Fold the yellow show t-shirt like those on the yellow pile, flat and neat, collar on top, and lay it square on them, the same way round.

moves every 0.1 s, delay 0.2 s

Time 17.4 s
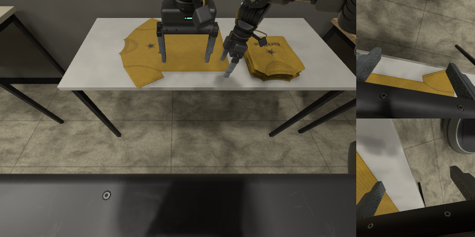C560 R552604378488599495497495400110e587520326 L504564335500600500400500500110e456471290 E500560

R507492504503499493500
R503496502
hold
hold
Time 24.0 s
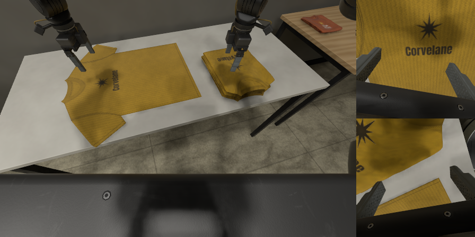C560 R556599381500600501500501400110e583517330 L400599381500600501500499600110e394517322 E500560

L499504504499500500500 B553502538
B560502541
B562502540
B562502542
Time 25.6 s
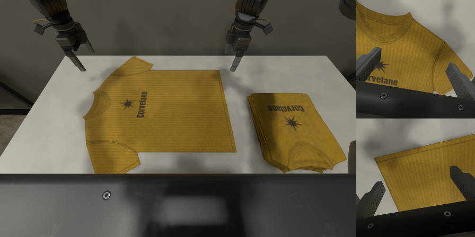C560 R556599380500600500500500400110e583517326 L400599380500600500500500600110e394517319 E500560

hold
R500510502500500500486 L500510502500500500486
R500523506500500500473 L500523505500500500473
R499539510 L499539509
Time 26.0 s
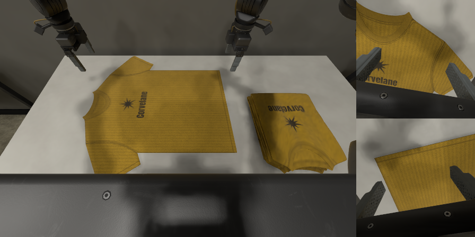C560 R556600381500600500500500400110e583517327 L400600381500600500500500600108e395518320 E500560

R498547513500500500471 L499546512500500500475e505536512
R498548511 L499548511
R499544509500500500485 L499545509500500500486
R500539506 L499539505
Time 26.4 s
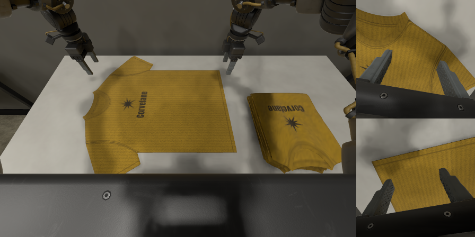C560 R556615384500600500500500400069e579529330 L400615384500600500500500600068e397531324 E500560

R500535503 L500534502e504530505
R500531501 L500530501e501526504
R500527500 L499528500e502523503
R500522500 L500522501e503517502
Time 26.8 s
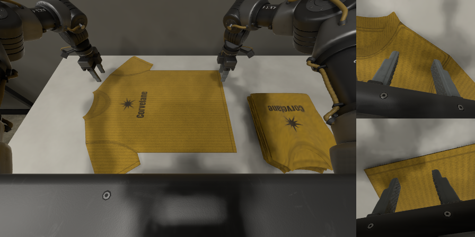C560 R555632386500600499500499400055e576540332 L399632386500600499500501600055e400543327 E500560

R500517500 L500517500e502513502
R500512500 L501512500e501509501
R500508500e498502501 L500508500e501505501
Le501503501
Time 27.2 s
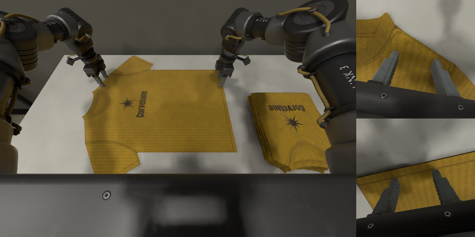C560 R555638386500600500500500400055e575545332 L399638386500600499500501600055e401547327 E500560

L500500500
hold
hold
hold
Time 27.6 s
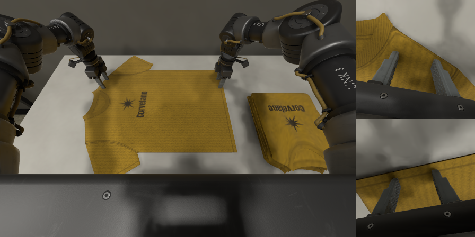C560 R555640387500600500500500400055e575545333 L399640386500600500500500600055e401549327 E500560

R500501500 L500501500
R500503500e500506501 L500503500
R500504500e500510500 L500504500
R500505500 L500504500
hold
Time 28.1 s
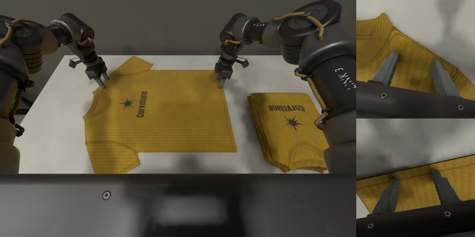C560 R555641387500600500500500400055e575547333 L399641386500600500500500600055e402549328 E500560

L500503500
hold
L500503500
hold
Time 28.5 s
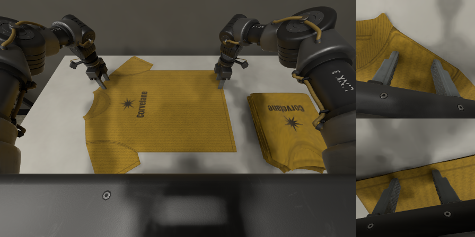C560 R555641387500600500500500400055e574548333 L399641387500600500500500600055e402550328 E500560

R500503500500499500493 L500503500500500500492
R500502500 L500502500
R500501500500500500490 L500501500500500500490
R500501500500500500492 L500501501500500500493
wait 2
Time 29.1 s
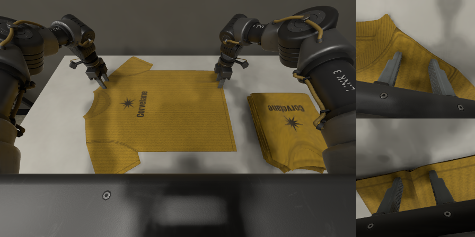C560 R555641387500600500500500400040e575547333 L399641386500600500500500600040e402549328 E500560

hold
R500502500500500500493 L500501500500500500493
hold
hold
hold
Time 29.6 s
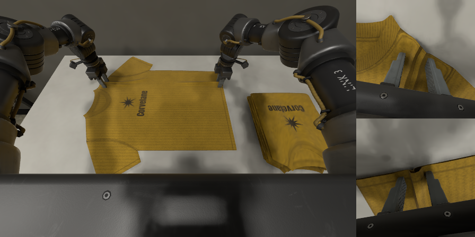C560 R555641387500600500500500400033e575547333 L399641386500600500500500600033e402549328 E500560

R500501500500500500493 L500501500500500500492
hold
hold
hold
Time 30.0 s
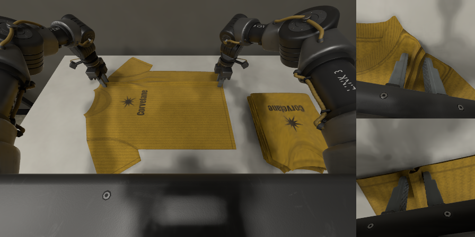C560 R555641387500600500500500400027e575547333 L399641386500600500500500600026e401549328 E500560

R500502500500500500493 L500501500500500500493
hold
hold
hold
R500501500500500500492 L500502501500500500493
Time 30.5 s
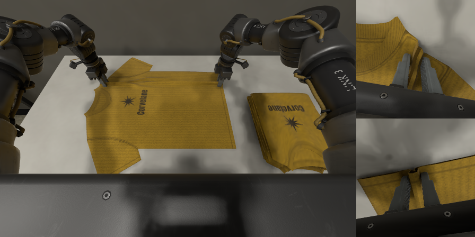C560 R555641387500600500500500400020e575547333 L399641386500600500500500600019e401549328 E500560

hold
hold
R500502501 L499501500
R500502501499500500494 L499501500500500500494
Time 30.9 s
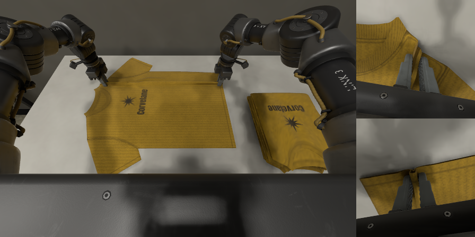C560 R555641387500600501500501400013e575547333 L399641386500600500500500600013e401549328 E500560

R500502500499500500494 L500501500500500500494
hold
hold
hold
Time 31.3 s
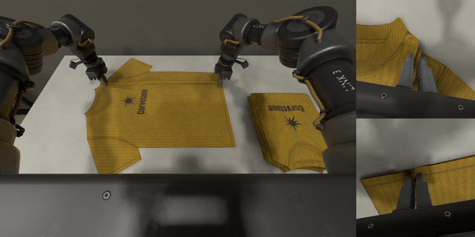C560 R555641387500600500500500400005e575547333 L399641386500600500500500600009e401549328 E500560

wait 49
R500499500 L500499501
R500497500 L500496501
R500492500 L500491501
R500486500501500500500 L500486500
R500480500502500500500 L500481500502500500500
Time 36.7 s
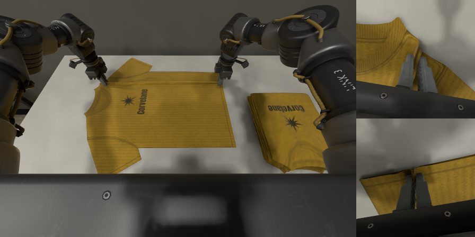C560 R555640386500600500500500400005e575546332 L399640386500600500500500600008e401548327 E500560

R500479500503500500500 L500479500504500500500
R500476501504500500500 L500476501504500500500
R500474501505500500500 L500473502505500500500
R500470502505500500500 L500470502505500500500
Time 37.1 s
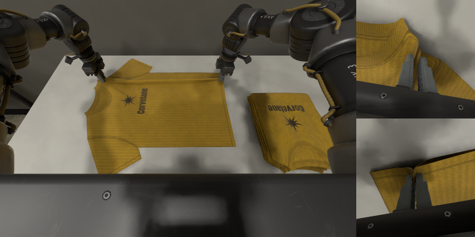C560 R555632387500600504500504400005e579540332 L399632387500600504500496600008e396542325 E500560

R501467502505500500500 L499467501505500500500
R500463502505500500500 L500463502505500500500
R500462502505500500500 L500462503505500500500
R500462502504500500500 L500462503504500500500
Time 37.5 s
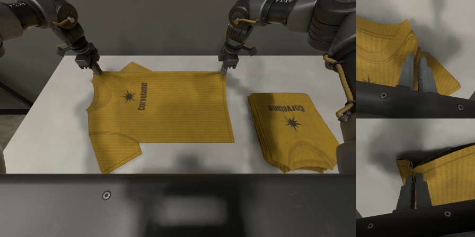C560 R555619388500599511500511401005e585532329 L399619387500599511500489599008e390533321 E500560

R501464502504500500500e506475493 L500464503504500500500
R500470501503500500500 L500470501503500500500
R500477501502500500500 L500477501502500500500
R500488500 L500488501501500500500
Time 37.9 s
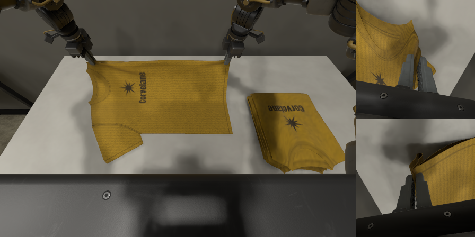C560 R555605388500599517500517401005e588523327 L399605388500599516500484599008e387526318 E500560

L500496501
hold
hold
hold
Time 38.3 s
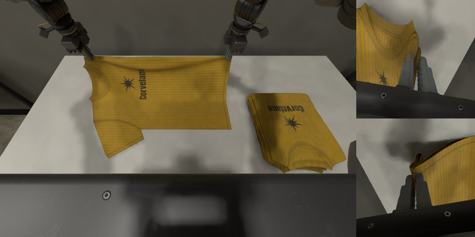C560 R555602388500599517500517401005e588521326 L399602389500599517500483599008e387524317 E500560

hold
hold
hold
hold
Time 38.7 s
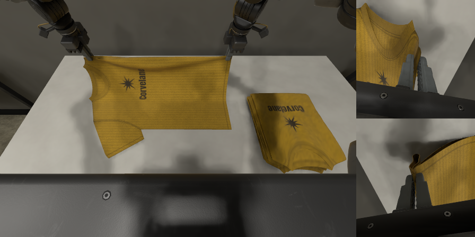C560 R555602389500599517500517401005e588521326 L399602389500598517500483598008e387524317 E500560

hold
R500497500 L500497500
R500492500e501492499 L500492500e500491499
R500486500e501485499 L500486500e500485499
R501480499e501479499 L500480499e499479499
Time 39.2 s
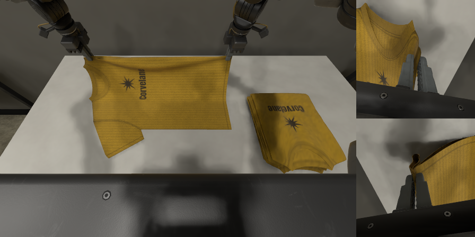C560 R555602389500599517500517401005e588520326 L399602389500599517500483599008e387523317 E500560

R501476499e501477499 L500476499e500478499
R500471500e500474499 L500471500e500474499
R500472500e500474499 L500472500e500474500
R500473500e500474499 L500473499e500474499
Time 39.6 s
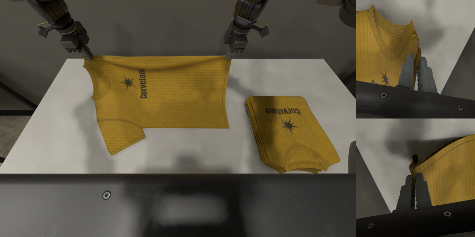C560 R555601389500599517500517401005e588520326 L399601389500598517500483598008e387523317 E500560

R500477500e501477500 L500477499e500477500
R500476500e501477500 L500476500e500476500
R500477499e501476500 L500477500e500476500
R500476500e501475499 L500476500e500475500
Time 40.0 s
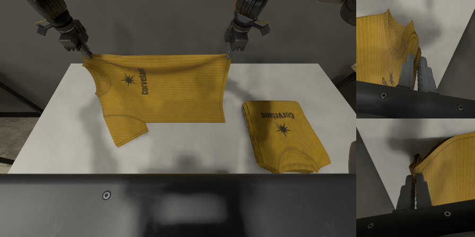C560 R555600389500599517500517401005e588519326 L399600389500598517500483598008e387522317 E500560

R500475500e500475499 L500475499e500476500
R500476500e501477500 L500476500e500477500
R501475499e501476499 L500475500e500476500
R501477499e501477500 L500477500e500477500
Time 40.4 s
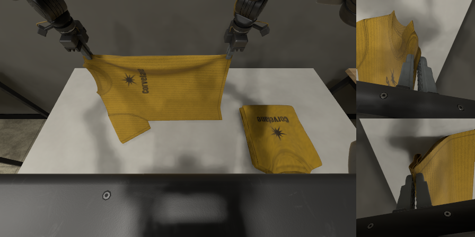C560 R555600389500599517500517401005e587520326 L399600389500598517500483598008e387523317 E500560

R500476500e501475499 L500476500e499476499
R500476500e500476500 L500476499e499476500
R500475500e500475500 L500475499e500475499
R500476500e501476500 L500476500e500476500
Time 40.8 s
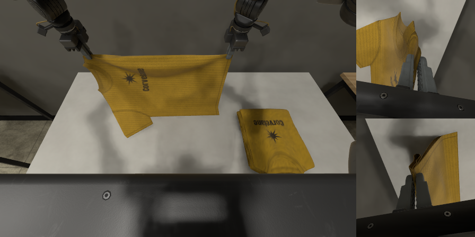C560 R555600388500599517500517401005e588518326 L399600389500598517500483598008e387522317 E500560

R500478499e501477500 L500478500e500477500
R500482500e501479501 L500481500e499479500
R501487500e501485500 L500487499e499485500
Re500492500 L500493500
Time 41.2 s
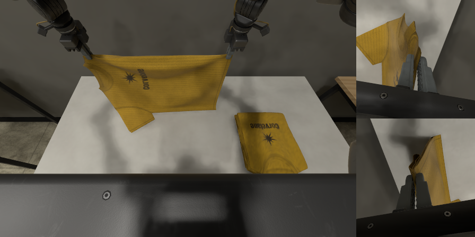C560 R555601389500599517500517401005e588520326 L399601389500598517500483598008e387523317 E500560

hold
R500498500
hold
hold
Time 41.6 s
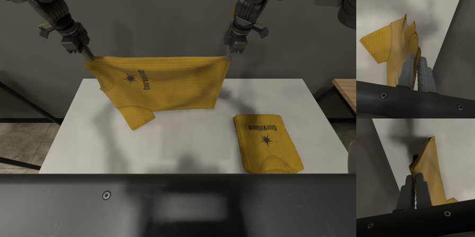C560 R555602389500599517500517401005e588521326 L399602389500599517500483599008e387524317 E500560

R500499499
hold
hold
hold
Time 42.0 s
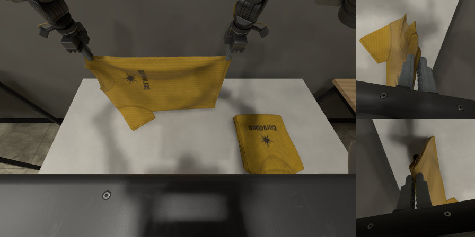C560 R555602389500599517500517401005e588520326 L399602389500598517500483598008e387524317 E500560

hold
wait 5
R500491501502500500500 L499491501502500500500
R500482503504500500500 L499482503504500500500
R501470505506500500500 L499469505506500500500
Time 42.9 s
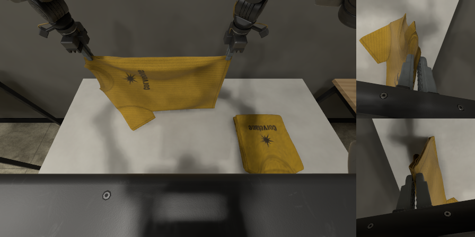C560 R555602388500599517500517401005e588520326 L399602389500598517500483598008e387523317 E500560

R501463506507500500500 L500463506507500500500
R501458509509500500500 L500458509508500500500
R500461510509500500500 L499461510508500500500
R500464511508500500500 L499463511509500500500
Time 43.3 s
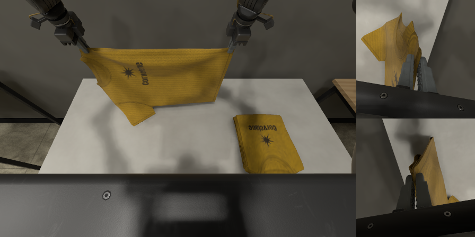C560 R556588392500596527500527404005e590513323 L399588392500596527500473596008e385517314 E500560

R500466512508500500500 L499466512509500501500
R501469513509500500500 L499470513509500501500
R501472513509500500500 L500473513508500500500
R502477513509501500500 L500477513508500500500
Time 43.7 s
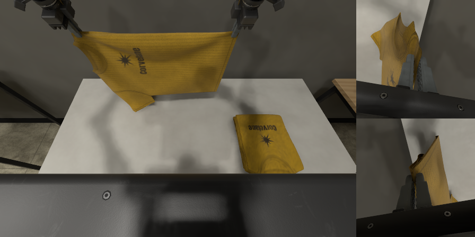C560 R555575396500593537500537407005e591507320 L399575396500593537500463593008e384512311 E500560

R501481513508501500500e499491496 L500480513508500500500
R501485514508500499500 L499485514508500500500
R500486515507500499500 L499487515508500500500
R500488515507500500500 L499488515508500500500
